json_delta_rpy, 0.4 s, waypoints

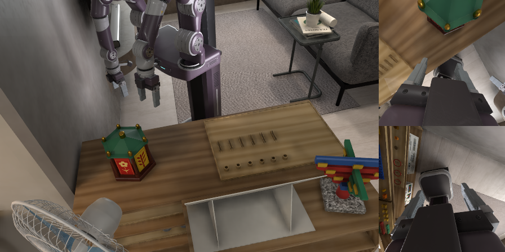R 329 -117 73, 0 0 -100, 0 -100 0, 94. L 356 267 237, 13 4 -99, 22 -98 -1, 70. Base. Camera 769 1152 996, -40 -60 -70, -77 63 -10

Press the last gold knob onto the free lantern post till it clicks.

{"done": true}
